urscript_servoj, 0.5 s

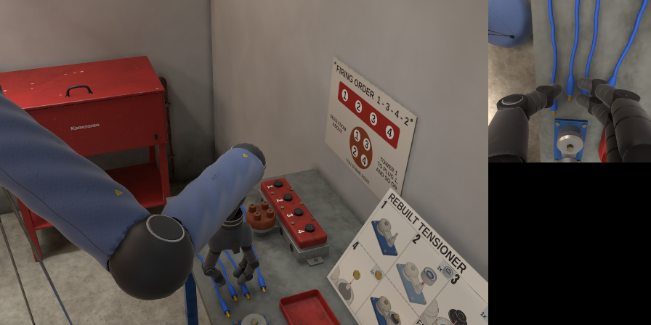R joints 56 59 -78 109 -78 -22 142, 609 -379 915, 0 0 -100, 100 -10 0, 23, tips 0 -24 177, 15 22 178, -15 22 178. Torso joints 935. Base. Camera 231 -1244 1865, 36 76 -54, 90 -43 1
servoj([0.9748, 1.0242, -1.3675, 1.9024, -1.3690, -0.3904, 2.4759])
rq_move(216)
set_thumb([0.000, -0.024, 0.177])
set_index([0.015, 0.022, 0.178])
set_middle([-0.015, 0.022, 0.178])
set_torso([0.935])
set_base([0.000, 0.000, 0.0000])

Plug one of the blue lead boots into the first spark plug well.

servoj([0.9910, 1.0095, -1.4531, 1.8607, -1.2876, -0.3996, 2.4447])
